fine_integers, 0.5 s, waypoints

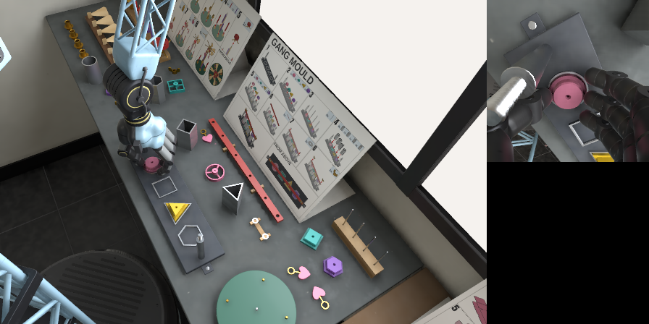R 365 -177 43, 2 -3 -100, 24 -97 3, 39, tips 0 -32 176, 30 28 178, 0 30 178, -30 27 178. Camera -172 -514 905, 57 9 -82, 23 -97 6
36467,-17749,4281,30892,3715,221,3860,0,-3172,17634,3034,2825,17800,0,3018,17818,-3034,2722,17800

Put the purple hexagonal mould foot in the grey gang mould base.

35017,-22536,11636,30979,2616,225,4900,0,-3750,17634,3034,3496,17799,0,3472,17821,-3034,3493,17799
